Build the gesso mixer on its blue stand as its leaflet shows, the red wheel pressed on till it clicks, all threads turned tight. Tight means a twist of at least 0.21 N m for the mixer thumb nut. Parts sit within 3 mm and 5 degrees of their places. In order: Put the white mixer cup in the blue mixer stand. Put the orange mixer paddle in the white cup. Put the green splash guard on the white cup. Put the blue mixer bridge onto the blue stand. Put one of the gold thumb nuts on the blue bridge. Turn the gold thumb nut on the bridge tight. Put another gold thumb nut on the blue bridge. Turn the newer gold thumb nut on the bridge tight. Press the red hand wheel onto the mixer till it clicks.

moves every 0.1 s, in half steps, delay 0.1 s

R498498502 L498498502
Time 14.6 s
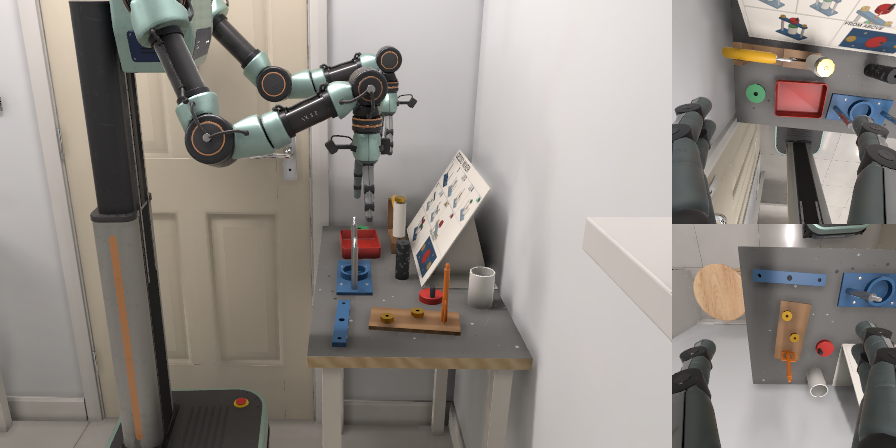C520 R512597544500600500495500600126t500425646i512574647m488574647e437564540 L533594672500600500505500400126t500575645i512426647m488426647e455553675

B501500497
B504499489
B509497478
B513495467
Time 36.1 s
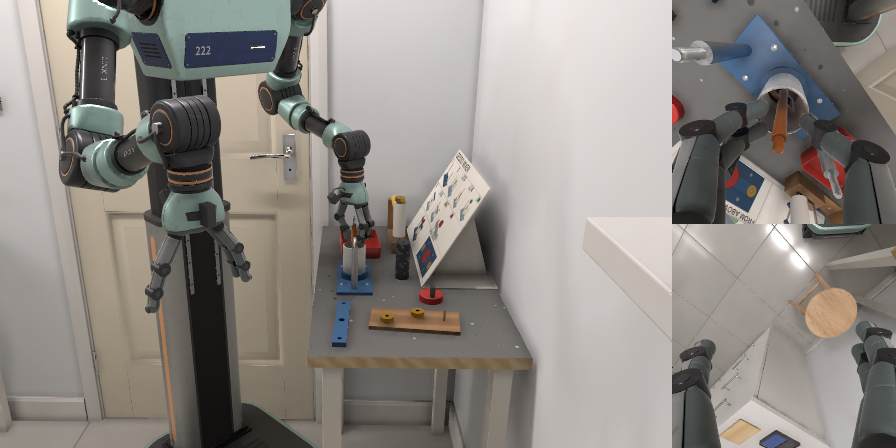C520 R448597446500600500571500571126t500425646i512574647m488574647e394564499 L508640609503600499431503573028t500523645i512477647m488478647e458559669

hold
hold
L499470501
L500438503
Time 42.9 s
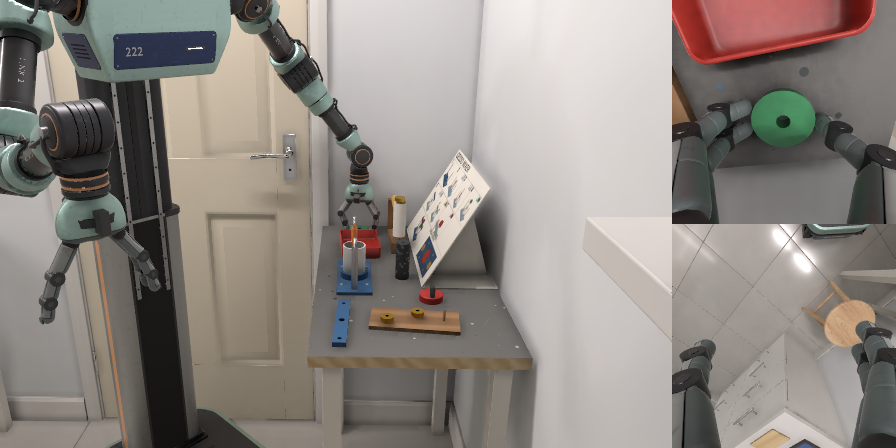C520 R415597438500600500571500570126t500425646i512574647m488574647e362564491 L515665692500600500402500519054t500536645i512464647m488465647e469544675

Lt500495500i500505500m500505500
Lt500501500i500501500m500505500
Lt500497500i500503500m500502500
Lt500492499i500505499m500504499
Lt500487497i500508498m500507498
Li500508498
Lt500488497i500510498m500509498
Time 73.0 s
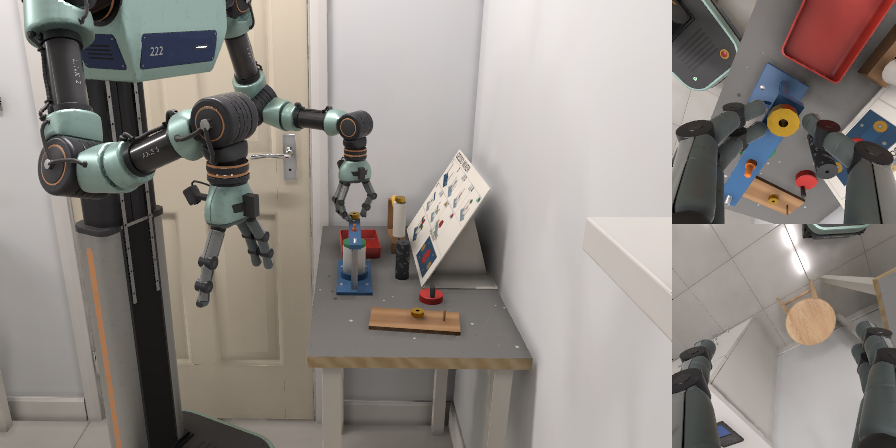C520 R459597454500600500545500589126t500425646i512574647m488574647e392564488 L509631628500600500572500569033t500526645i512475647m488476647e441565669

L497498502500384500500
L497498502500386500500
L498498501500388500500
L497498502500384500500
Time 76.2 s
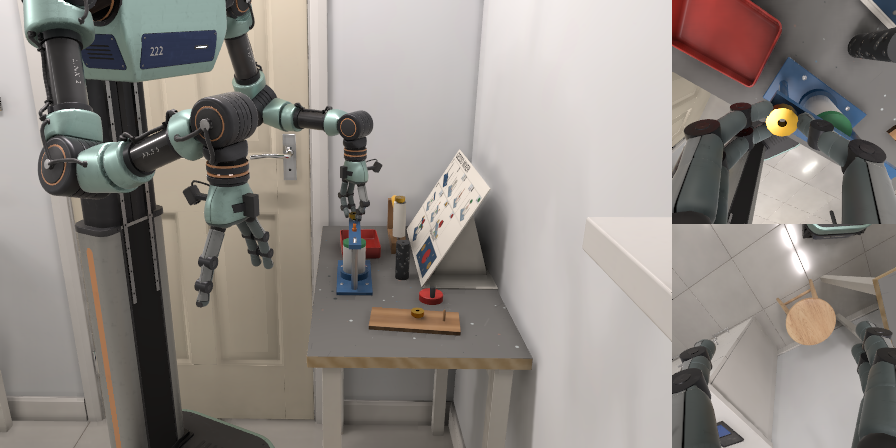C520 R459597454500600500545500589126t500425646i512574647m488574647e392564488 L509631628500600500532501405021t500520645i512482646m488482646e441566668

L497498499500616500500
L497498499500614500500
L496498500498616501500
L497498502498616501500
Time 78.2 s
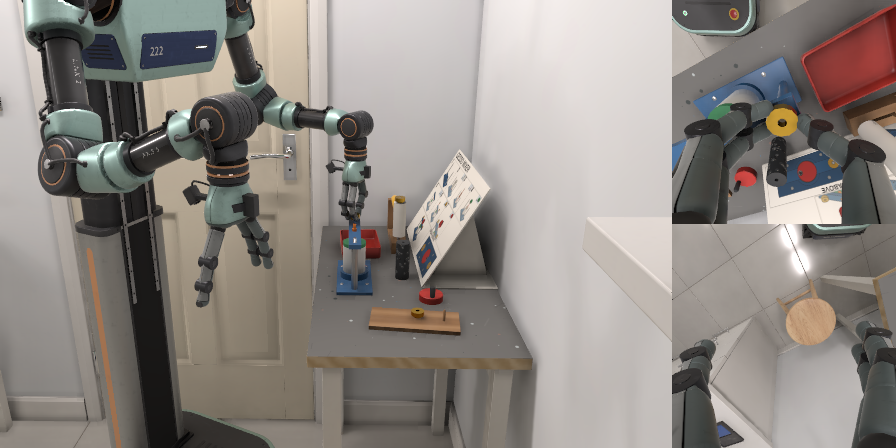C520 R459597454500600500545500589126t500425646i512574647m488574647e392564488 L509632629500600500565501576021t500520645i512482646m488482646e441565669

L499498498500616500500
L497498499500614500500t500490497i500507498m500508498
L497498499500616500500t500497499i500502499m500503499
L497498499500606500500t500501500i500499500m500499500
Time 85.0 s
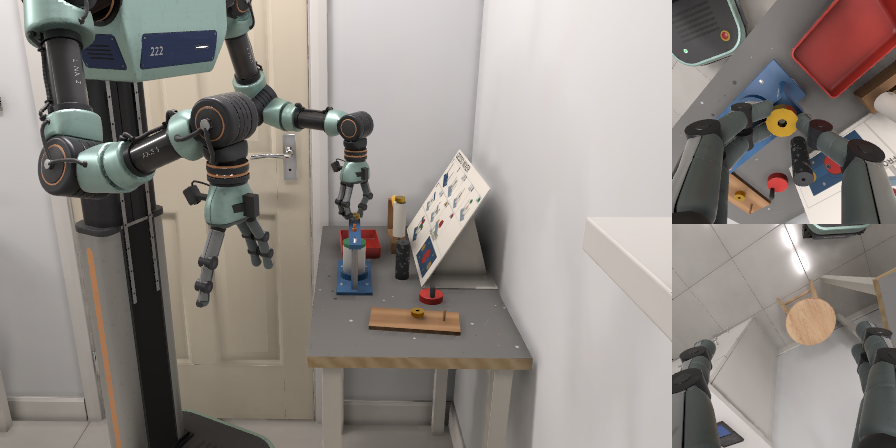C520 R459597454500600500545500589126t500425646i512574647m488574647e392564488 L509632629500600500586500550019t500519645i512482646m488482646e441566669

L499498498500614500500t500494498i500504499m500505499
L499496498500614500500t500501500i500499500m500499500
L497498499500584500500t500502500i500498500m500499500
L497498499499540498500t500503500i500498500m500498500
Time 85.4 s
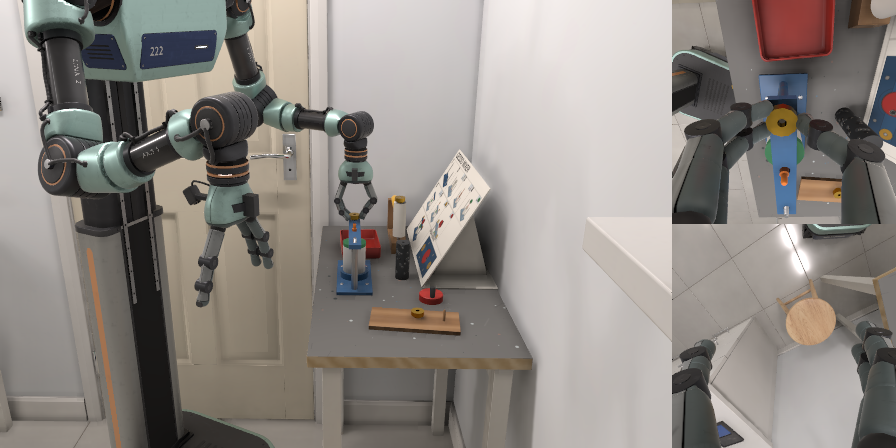C520 R459597454500600500545500589126t500425646i512574647m488574647e392564488 L509632628500600501594501467023t500520645i512480646m488480647e441566668

Lt500504500i500497500m500497500
Li500497500m500496500
hold
L499498503500482500500i500498500
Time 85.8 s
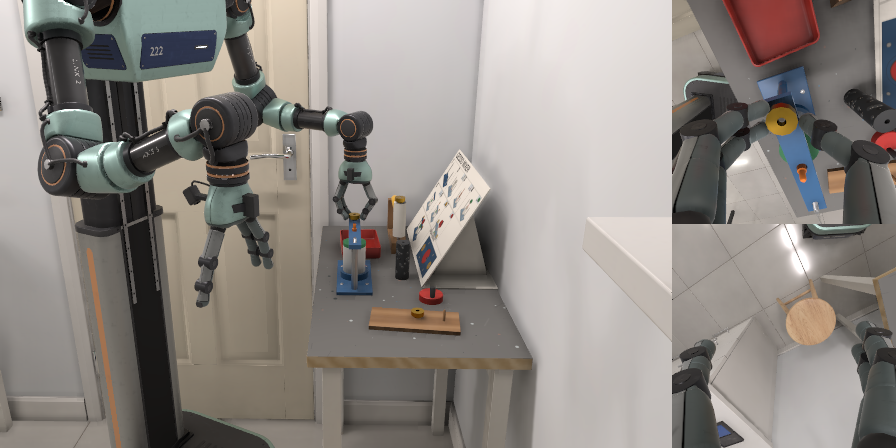C520 R459597454500600500545500589126t500425646i512574647m488574647e392564488 L509632628500600500593500462029t500524645i512478646m488477647e441566669

L499498503500440500500t500501500i500498500m500498500
L499498503500402500500t500502500
L497498502500386500500
L497498502500386500500i500499500
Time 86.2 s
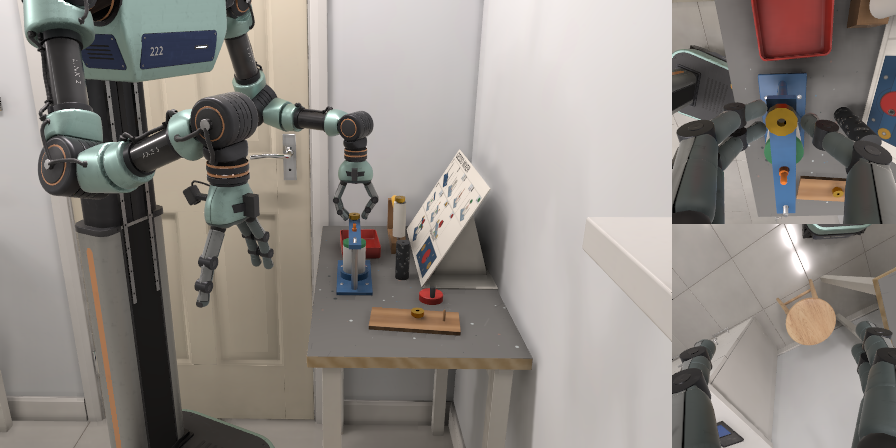C520 R459597454500600500545500589126t500425646i512574647m488574647e392564488 L510632628500600500598500521033t500526645i512476647m488475647e441566669

L497498502500386500500
L498498504500388500500
L497500502500384500500
L497500502500386500500
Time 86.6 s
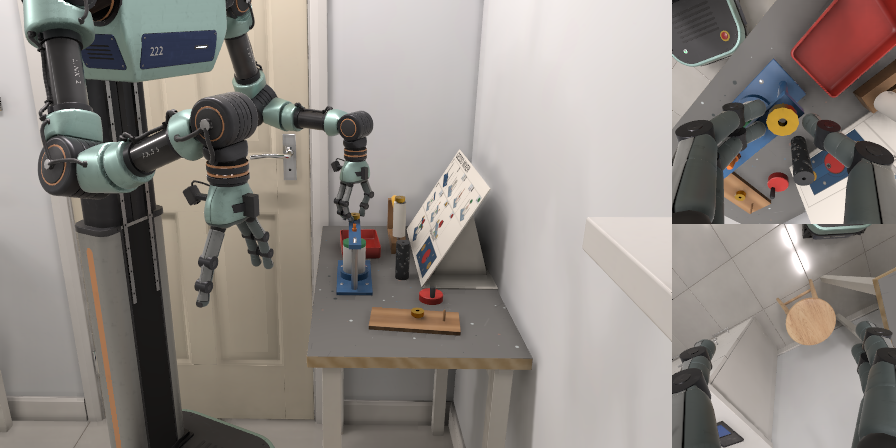C520 R459597454500600500545500589126t500425646i512574647m488574647e392564488 L509632629500600500559500581034t500526645i512475647m488475647e441565669

L497498502500386500500
L497498502499386498500
L496498500499384498500
L496498500500386500500
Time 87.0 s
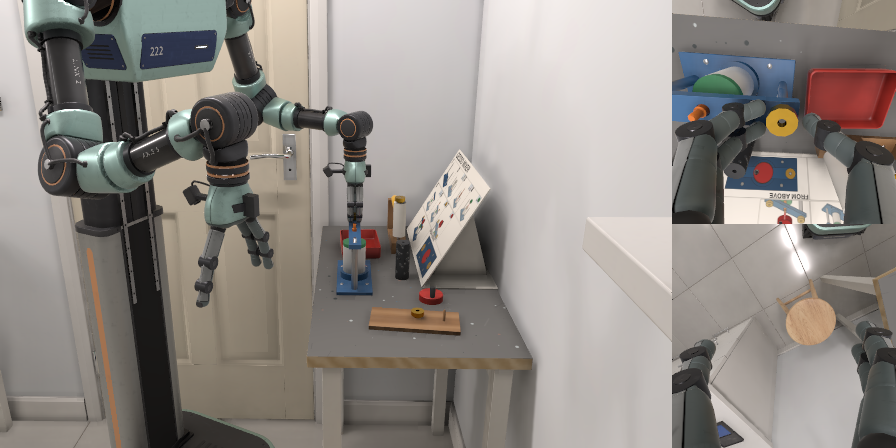C520 R459597454500600500545500589126t500425646i512574647m488574647e392564488 L509632629500600500480500598034t500526645i512475647m488475647e441565670

L497498499500386500500
L497498499500384500500
L497498499500386500500
L497498499500386500500
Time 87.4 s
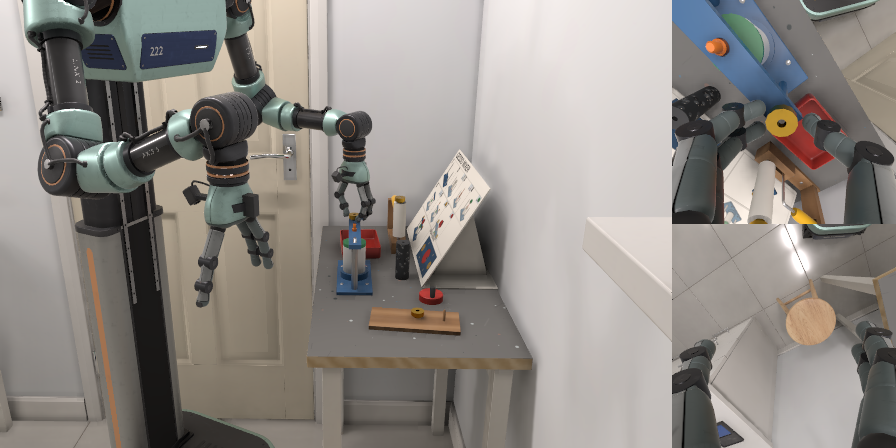C520 R459597454500600500545500589126t500425646i512574647m488574647e392564488 L509632629500600500409500541034t500526645i512475647m488475647e441565669

L499498498499386498500
L499498498499388498500
L497498499500386500500
L497498499500386500500
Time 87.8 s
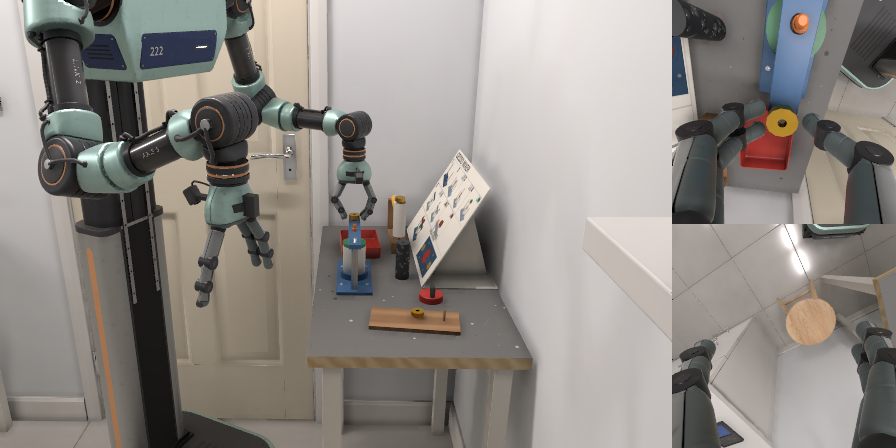C520 R459597454500600500545500589126t500425646i512574647m488574647e392564488 L509632628500600500405500470034t500526645i512475647m488475647e441566669

L499498498500386500500
L499498498500388500500
L500500500500384500500
L501500502500388500500i500501500m500502499
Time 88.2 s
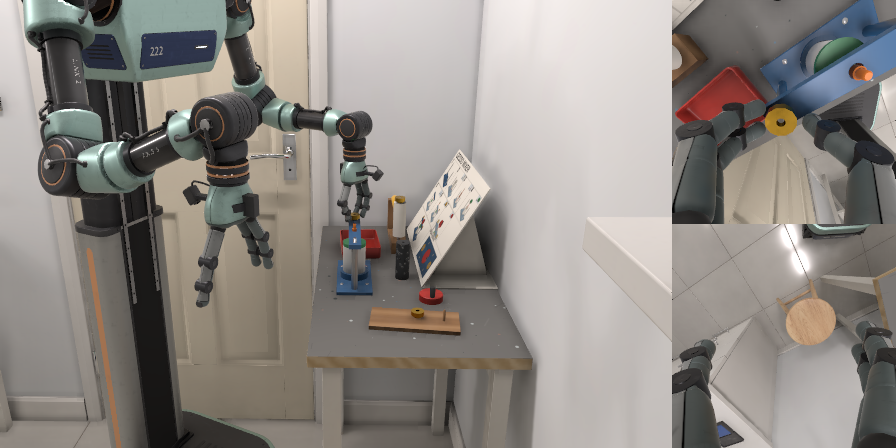C520 R459597454500600500545500589126t500425646i512574647m488574647e392564488 L509632628500600500458500409034t500526645i512475647m488475647e441566668

L500498500499386498500t500496499i500504499m500505499
L500498500500386500500t500496501i500505500m500505500
L499498503500386500500m500504500
L501498502500404500500t500497501i500504501m500504501
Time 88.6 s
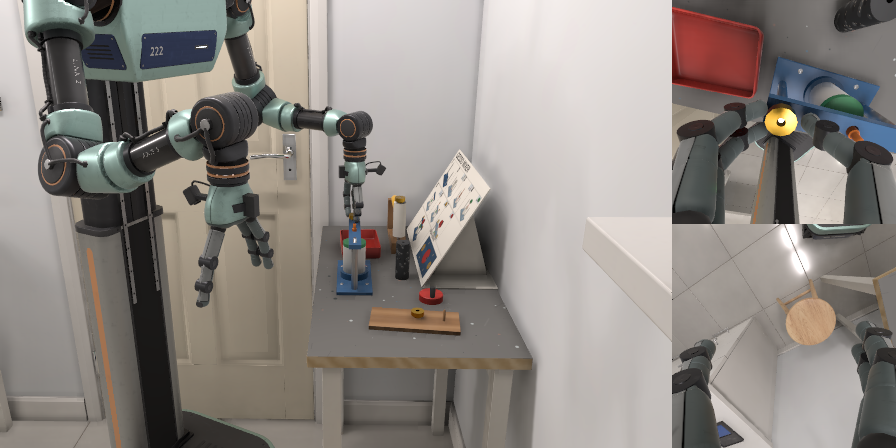C520 R459597454500600500545500589126t500425646i512574647m488574647e392564488 L509632628500600500539500408027t500523645i512478646m488479646e441566669

L498498501500446500500t500495500i500504500m500505500
L498498501500482500500t500494500i500500499m500505500
L497498499t500494500i500499500m500500499
Lt500496498i500504499m500504498
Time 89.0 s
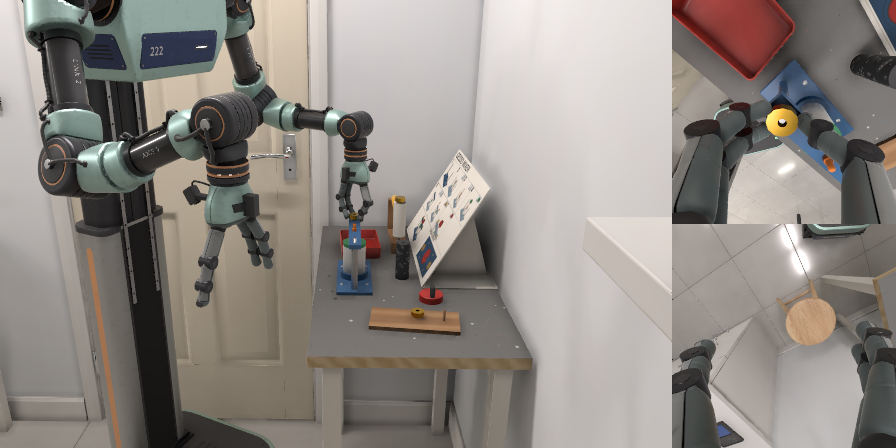C520 R459597454500600500545500589126t500425646i512574647m488574647e392564488 L509632628500600500568500427022t500520646i512480647m488481647e441566669

Lt500492496i500510498m500508497
L498498501500504500500t500491496i500511497m500510497
L497498499500538500500
L497498499500580500500
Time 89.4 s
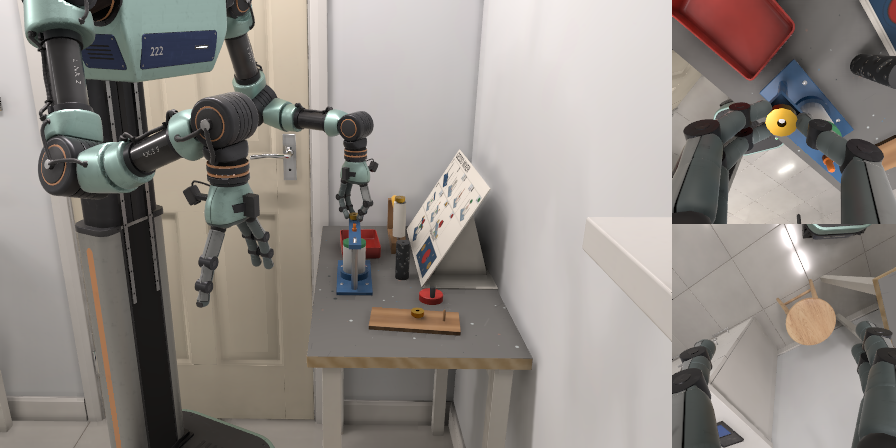C520 R459597454500600500545500589126t500425646i512574647m488574647e392564488 L509632628500600500559500419020t500519645i512481647m488482646e441566668

L497498499500606500500
L497498499500616500500m500507498
L496498500499614498500t500489496i500510497m500508498
L496498500499614498500t500488495m500510497
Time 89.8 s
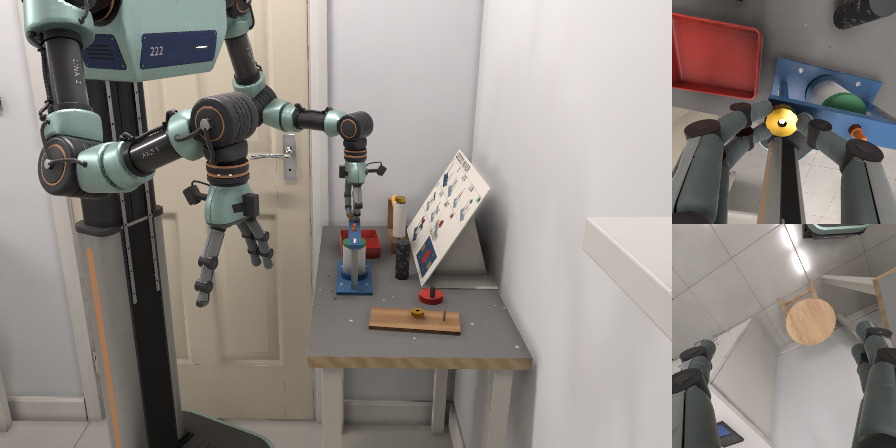C520 R459597454500600500545500589126t500425646i512574647m488574647e392564488 L509632628500600500495500400020t500519645i512481647m488482646e441566669

L496498500500616500500t500489496m500509497
L496498500500614500500t500488496i500511497m500510497
L497498502500614500500t500487495i500512496m500511496
L497498502500614500500
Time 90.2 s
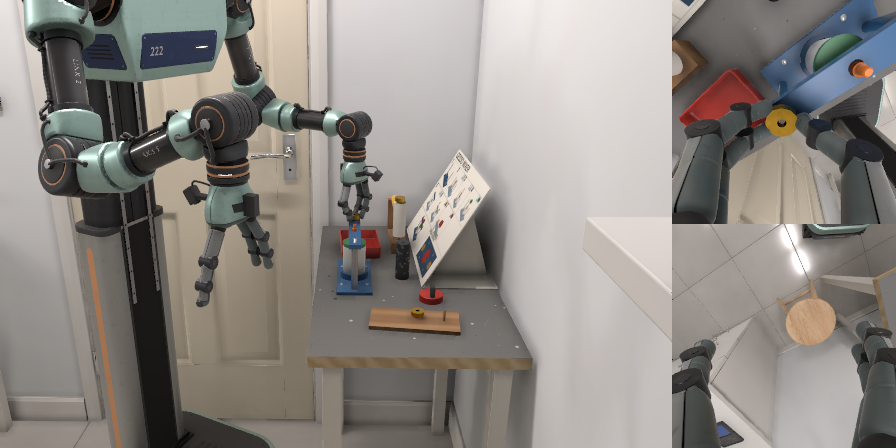C520 R459597454500600500545500589126t500425646i512574647m488574647e392564488 L509632628500600500423500437019t500518645i512481647m488482646e440566669

L497498502500614500500t500488496i500511497m500510497
L498498501500614500500t500489496i500510497m500509497
L498498501500614500500t500488495
L498498501500616500500t500491497i500508498m500507498
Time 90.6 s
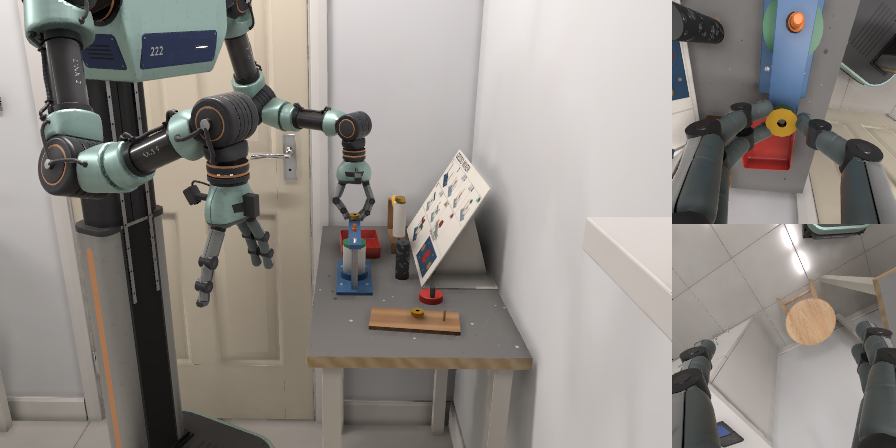C520 R459597454500600500545500589126t500425646i512574647m488574647e392564488 L509632628500600500401500515019t500519645i512482647m488482646e440565669

L498498501500614500500t500489496i500509497m500508497
L499498503500612500500t500488495i500510496m500510497
L499498503500612500500t500486495i500511496
L498498501500616500500t500488495
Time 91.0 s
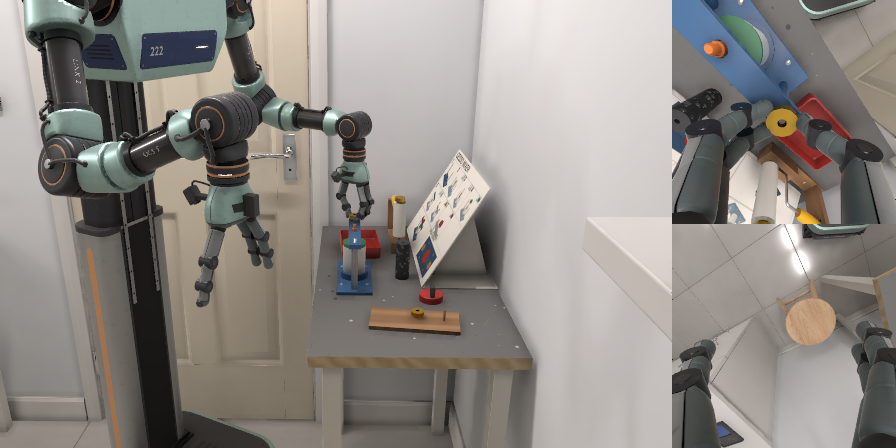C520 R459597454500600500545500589126t500425646i512574647m488574647e392564488 L509632629500600500444500583019t500519645i512482647m488482646e441565670

L500498500500616500500t500487494
L500498500500616500500t500488495i500510497
L500498500502614499500t500486495i500511497
L500498500502616499500t500488496i500510497m500509497
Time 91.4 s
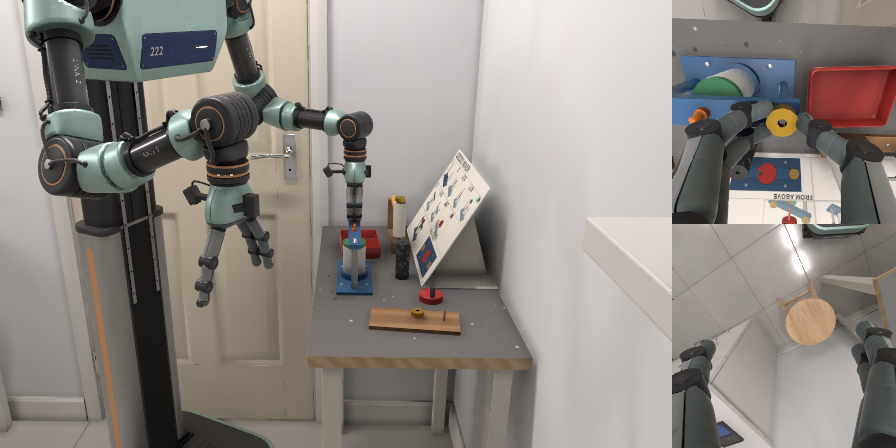C520 R459597454500600500545500589126t500425646i512574647m488574647e392564488 L509632629500600500524501597019t500519645i512482646m488483646e441565669

L500498500500614500500t500487495i500511496m500510497
L499498498500616500500
L499498498500614500500
L499498498500614500500t500488495i500509497m500508497
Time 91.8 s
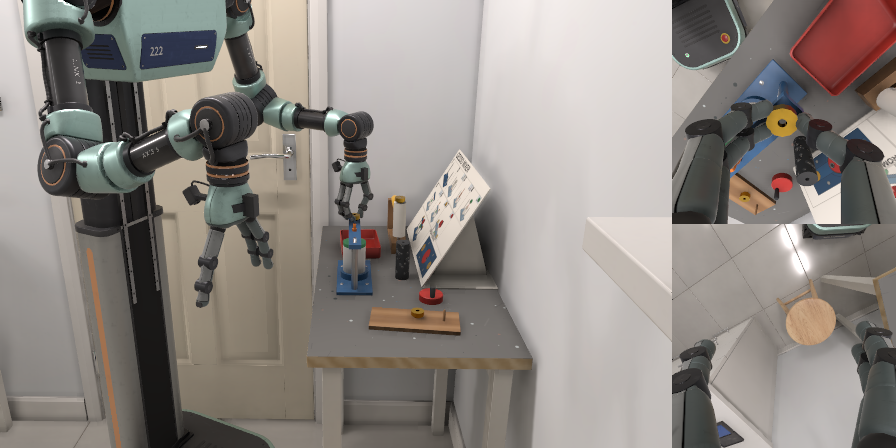C520 R459597454500600500545500589126t500425646i512574647m488574647e392564488 L509632629500600500589500546019t500519645i512482646m488483646e441566669

L499498498500614500500t500495498i500504499m500503499
L499498498499610498500t500501500i500499500m500499500
L497498499499578498500t500502500i500498500m500498500
L497498499500532500500t500503500i500497500m500497500
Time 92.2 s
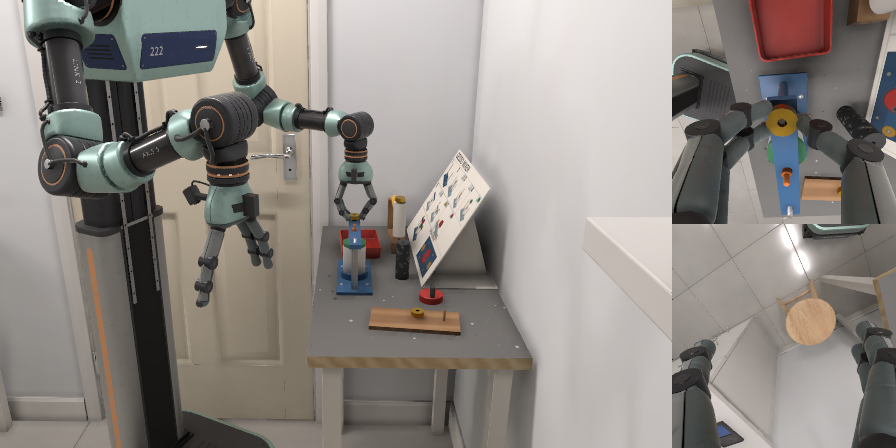C520 R459597454500600500545500589126t500425646i512574647m488574647e392564488 L509632628500600500595500469022t500520645i512480647m488482647e441566669

Lt500504500i500497500m500496500
Lt500505500i500495500m500494500
hold
L498498501500476500500i500498500m500497500
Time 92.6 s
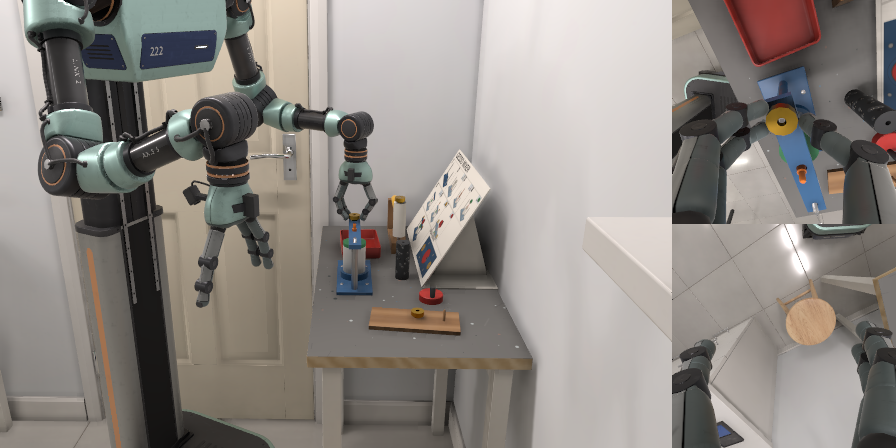C520 R459597454500600500545500589126t500425646i512574647m488574647e392564488 L509632628500600500593500463032t500525645i512476647m488476647e441566668

L499498503500432500500
L498498504500398500500
L498498504500388500500
L498498504500386500500
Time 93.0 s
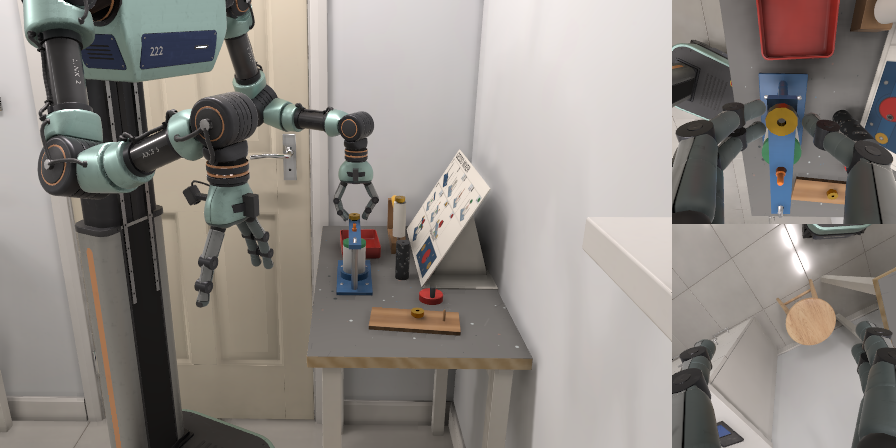C520 R459597454500600500545500589126t500425646i512574647m488574647e392564488 L509632628499600500599501515034t500526645i512475647m488475647e441565669

L497498502500386500500
L497498502502384499500
L497498502502386499500
L497498502500386500500
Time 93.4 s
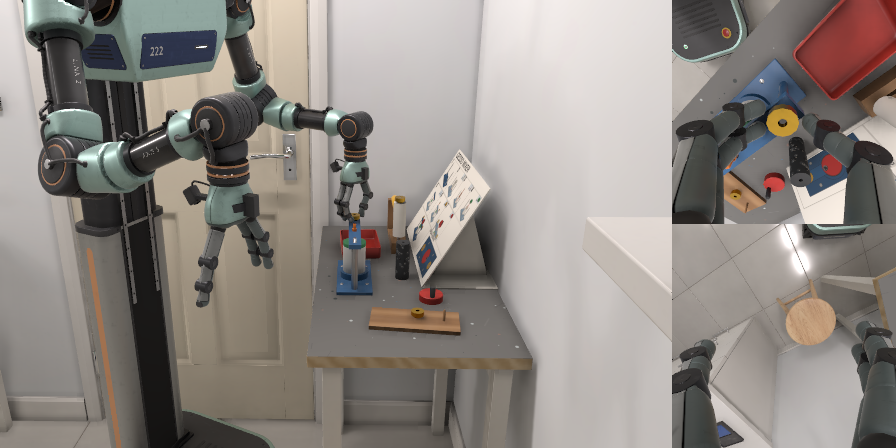C520 R459597454500600500545500589126t500425646i512574647m488574647e392564488 L509632629500600500555500583034t500526645i512475647m488475647e441565669

L497498502500386500500
L498498501500386500500
L497500499499384498500
L497500499499386498500
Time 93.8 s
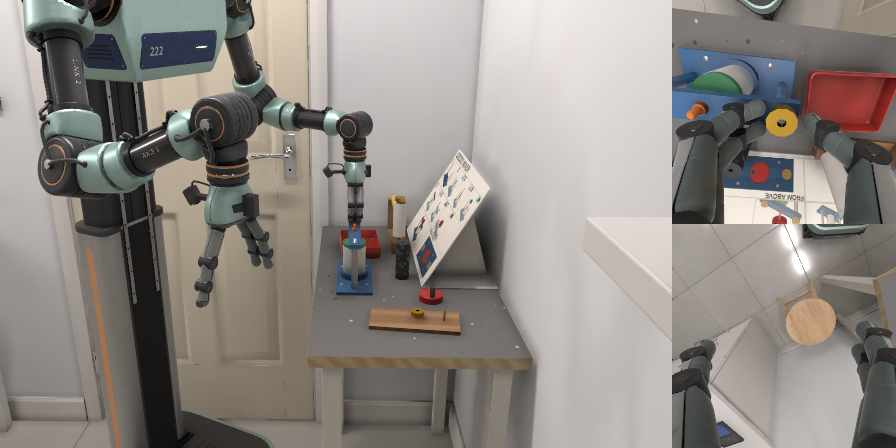C520 R459597454500600500545500589126t500425646i512574647m488574647e392564488 L509632629500600500476500597034t500526645i512475647m488475647e441565669

L496498500500386500500
L497498499500386500500
L496498498500386500500
L497498499500386500500
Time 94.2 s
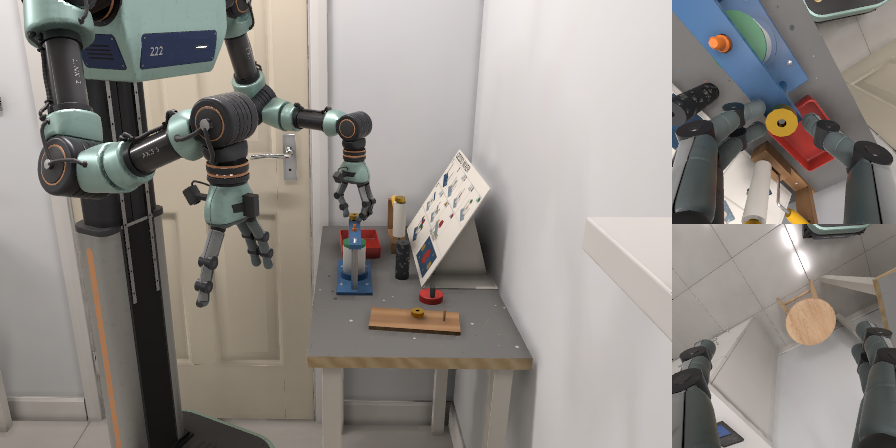C520 R459597454500600500545500589126t500425646i512574647m488574647e392564488 L509632628500600500407500537034t500526645i512475647m488475647e441566669

L497498499500386500500
L499498498499386498500
L499498498499384498500
L497498499500384500500
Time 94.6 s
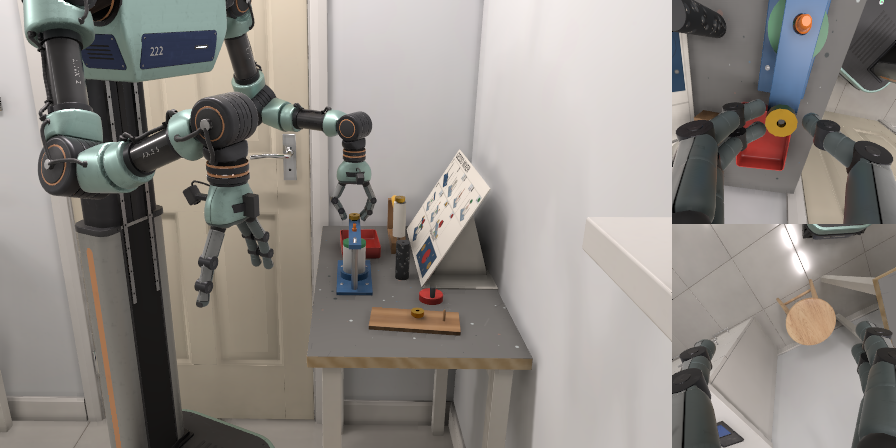C520 R459597454500600500545500589126t500425646i512574647m488574647e392564488 L509632628500600500410500456034t500526645i512475647m488475647e440566669

L500498500500386500500
L500498500500384500500
L500498500500388500500
L500500500500388500500
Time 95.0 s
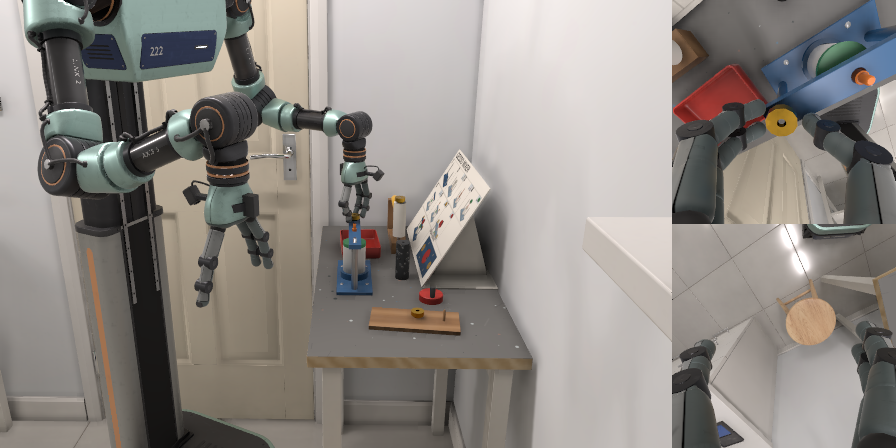C520 R459597454500600500545500589126t500425646i512574647m488574647e392564488 L509632628500600500463500407034t500526645i512475647m488475647e441566668

L500500500500388500500
L500498500500384500500t500497499i500503499m500503499
L499498503500386500500t500489497i500509498m500509498
L499498503500408500500t500496499i500504499m500504499
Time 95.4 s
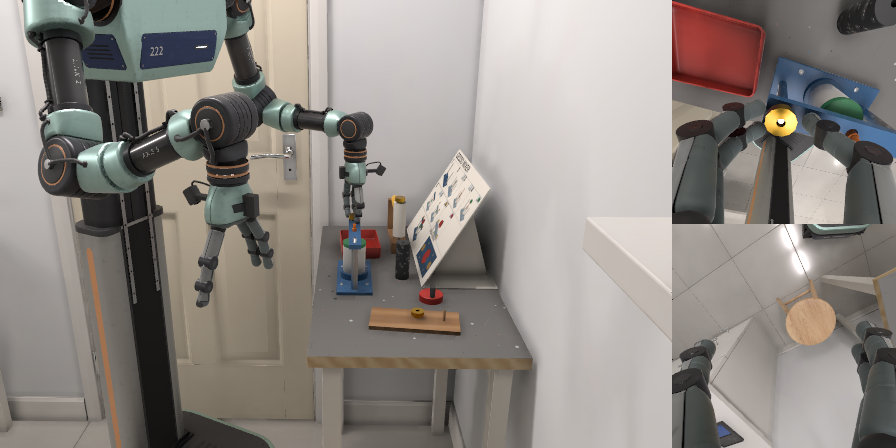C520 R459597454500600500545500589126t500425646i512574647m488574647e392564488 L509632628500600500543500410031t500525645i512476646m488476646e441566668

L498498501500454500500t500488496i500510497m500510497
Lt500504502i500498501m500497501
Lt500505502i500497501
Lt500493498i500506498m500505499
